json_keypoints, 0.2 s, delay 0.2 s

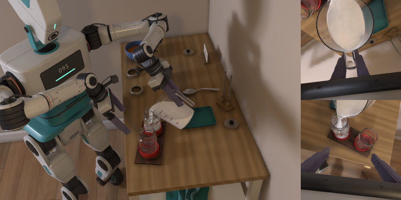R 385 68 179, 26 34 -91, 79 -61 0, 128. L 545 247 235, 52 20 -83, -35 94 1, 22. Base. Camera 1151 -548 1163, -52 53 -67, 76 64 -8
{"right": {"points": [354.5, 27.7, 288.2, 326.9, 113.4, 179.7, 443.8, 22.7, 179.2]}, "left": {"points": [482.2, 223.0, 334.4, 537.4, 266.8, 235.0, 552.0, 227.5, 234.6]}, "base": [0.0, 0.0, 0.000]}

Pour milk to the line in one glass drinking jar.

{"right": {"points": [354.1, 27.5, 288.3, 326.6, 113.2, 179.8, 443.5, 22.4, 179.4]}, "left": {"points": [477.8, 222.5, 338.5, 538.6, 256.7, 240.4, 545.7, 237.6, 240.2]}, "base": [-0.2, 0.0, 0.000]}
